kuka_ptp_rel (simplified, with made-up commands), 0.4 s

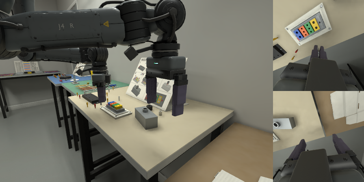R joints -21 -9 24 123 6 -101 -23, 268 -369 155, 0 0 -100, -14 -99 0, 94. L joints -7 5 -41 101 -37 -92 40, 249 -12 86, 0 -1 -100, -61 -79 0, 9. Torso joints 670. Base. Camera 2 -600 280, 59 77 -25, 79 -61 -2

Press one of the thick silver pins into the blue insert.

L: PTP_REL {A1 -0.97, A2 -1.52, A3 5.24, A4 1.72, A5 5.34, A6 -1.86, A7 4.39}
L: GRIP(0.2)
